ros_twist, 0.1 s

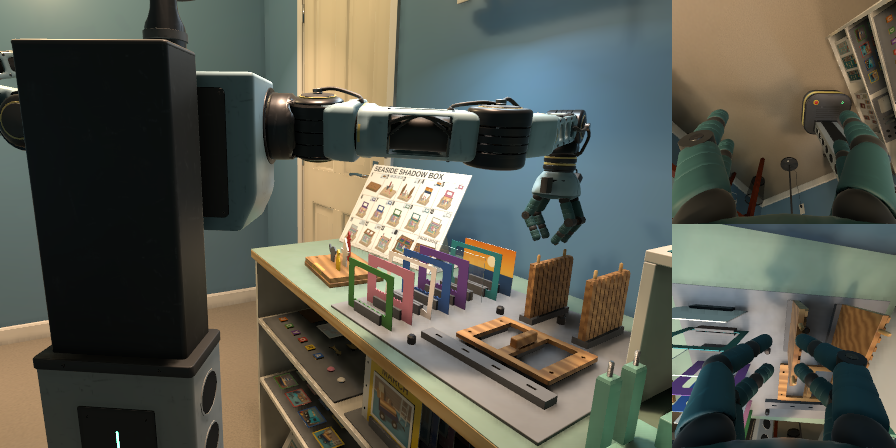R 265 -705 996, -1 0 -100, -75 -66 0, 23, tips 19 -20 131, 19 20 131, -19 19 131, -19 -20 131. L 385 420 1133, 0 0 -100, 0 -100 0, 112, tips 19 66 131, 19 -66 131, -19 -66 131, -19 66 131. Base. Camera -639 -319 1203, 97 7 -21, 7 -100 2

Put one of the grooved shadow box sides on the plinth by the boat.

right_twist: {linear: {x: -0.018, y: -0.047, z: -0.066}, angular: {x: 0.01, y: -0.02, z: -0.19}}
right_gripper: {position: 0.023}
right_thumb: {thumb_x: 0.000, thumb_y: 0.000, thumb_z: 0.000}
right_index: {index_x: 0.000, index_y: 0.000, index_z: 0.000}
right_middle: {middle_x: 0.000, middle_y: 0.000, middle_z: 0.000}
right_ring: {ring_x: 0.000, ring_y: 0.000, ring_z: 0.000}
left_twist: {linear: {x: 0.000, y: 0.000, z: 0.000}, angular: {x: 0.00, y: 0.00, z: 0.00}}
left_gripper: {position: 0.112}
left_thumb: {thumb_x: 0.000, thumb_y: 0.000, thumb_z: 0.000}
left_index: {index_x: 0.000, index_y: 0.000, index_z: 0.000}
left_middle: {middle_x: 0.000, middle_y: 0.000, middle_z: 0.000}
left_ring: {ring_x: 0.000, ring_y: 0.000, ring_z: 0.000}
cmd_vel: {linear: {x: 0.000, y: 0.000}, angular: {z: 0.00}}
